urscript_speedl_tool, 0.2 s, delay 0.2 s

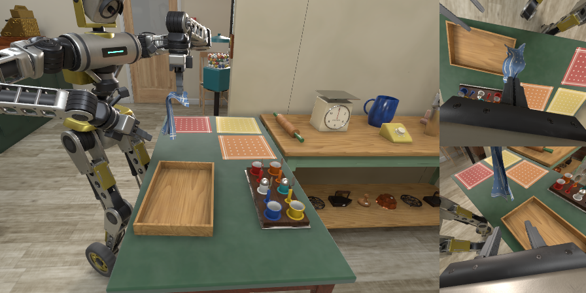R -234 332 687, 43 66 62, 87 -11 -48, 50. L -128 218 825, 0 100 0, -2 0 100, 2. Base. Camera 543, 2 46 89, 100 -4 0

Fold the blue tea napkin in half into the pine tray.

speedl(in_tool([0.016, -0.041, 0.047, -0.04, 0.25, 0.17]), a=5) # right
rq_move(139) # right
speedl(in_tool([0.004, 0.036, -0.018, 0.01, 0.00, 0.59]), a=5) # left
rq_move(255) # left
set_base([0.000, 0.000, 0.00])
